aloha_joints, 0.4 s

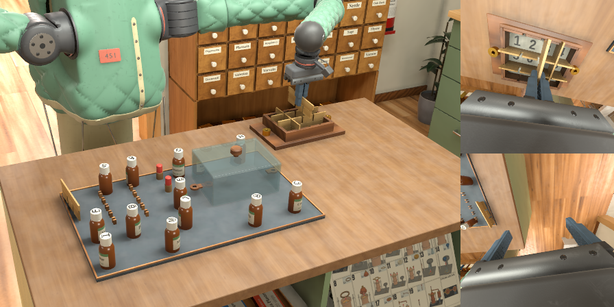R joints -1 111 10 106 112 -93 19, 597 -619 284, 0 0 -100, 0 -100 0, 110. L joints 99 77 -93 129 98 -96 -134, 558 390 106, -6 1 -100, -10 -99 0, 3. Torso joints 529. Base. Camera 1794 -727 861, -71 50 -50, 56 83 4
[1.731, 1.336, -1.618, 2.244, 1.709, -1.672, -2.331, 0.03, -0.009, 1.931, 0.181, 1.853, 1.963, -1.622, 0.327, 1.00, 0.529, 0.000, 0.000, 0.000]

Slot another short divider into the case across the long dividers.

[1.722, 1.341, -1.621, 2.249, 1.697, -1.664, -2.332, 0.00, -0.010, 1.931, 0.181, 1.853, 1.963, -1.622, 0.327, 1.00, 0.529, 0.000, 0.000, 0.000]
